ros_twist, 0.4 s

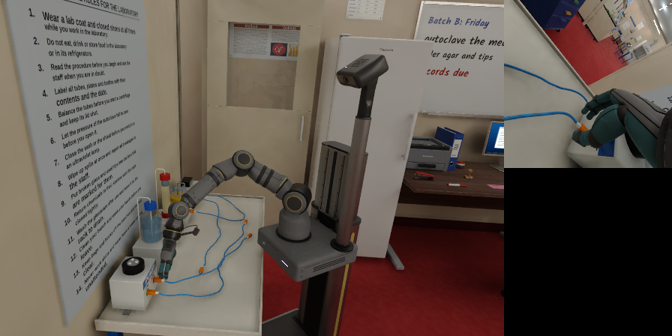R 584 -25 81, 10 -10 -99, 59 81 -3, 30, tips 13 18 104, 20 61 105, 5 61 106. Base. Camera 804 912 813, -47 -82 -34, -87 48 5

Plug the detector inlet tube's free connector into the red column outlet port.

twist: {linear: {x: -0.201, y: -0.061, z: -0.008}, angular: {x: 0.43, y: 0.20, z: -1.18}}
gripper: {position: 0.030}
thumb: {thumb_x: 0.000, thumb_y: 0.000, thumb_z: 0.000}
index: {index_x: 0.000, index_y: 0.000, index_z: 0.000}
middle: {middle_x: 0.000, middle_y: 0.000, middle_z: 0.000}
cmd_vel: {linear: {x: 0.000, y: 0.000}, angular: {z: 0.000}}
